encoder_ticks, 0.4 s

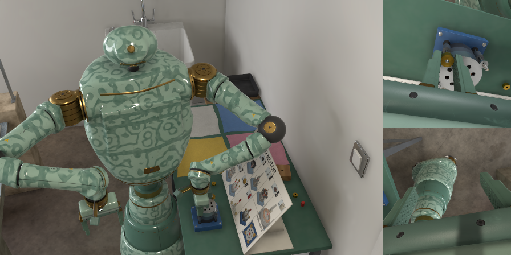R joints 98 53 -106 127 -122 93 -134, 354 -208 275, 0 1 -100, 1 -100 -1, 98. L joints 82 33 -128 124 75 -71 23, 265 144 104, -2 -1 -100, -99 17 2, 19. Torso joints 451. Base. Camera 1215 -180 1335, -74 23 -63, 32 95 -2
3165,2646,837,3489,657,3107,518,98,2981,2421,597,3460,2906,1236,2312,19,451,0,0,2048

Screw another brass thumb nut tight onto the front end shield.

3165,2646,837,3488,658,3107,517,98,2995,2408,581,3456,2910,1250,2153,16,451,0,0,2048
